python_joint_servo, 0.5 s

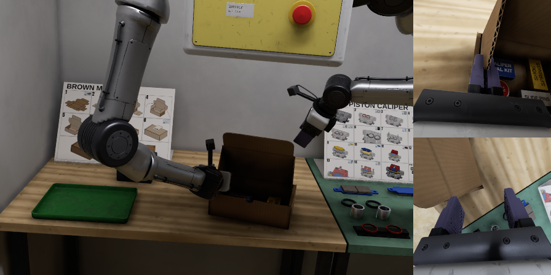R joints 33 51 -81 128 23 -56 3, 336 -133 255, 35 38 -86, 93 -23 27, 64. L joints -22 14 -38 90 -97 -33 108, 299 102 105, 94 -9 -32, -10 -100 1, 2. Torso joints 662. Base. Camera -938 -28 664, 93 13 -33, 16 -99 6
right.servo_j([0.576, 0.894, -1.415, 2.233, 0.396, -0.986, 0.057])
right.gripper.move(0.064)
left.servo_j([-0.379, 0.240, -0.661, 1.568, -1.699, -0.584, 1.891])
left.gripper.move(0.002)
torso.move(0.662)
base.move(0.000, 0.000, 0.000)

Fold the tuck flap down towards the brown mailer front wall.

right.servo_j([0.638, 0.686, -1.445, 2.247, 0.390, -1.326, 0.107])
left.servo_j([-0.380, 0.239, -0.659, 1.569, -1.693, -0.584, 1.884])
left.gripper.move(0.003)
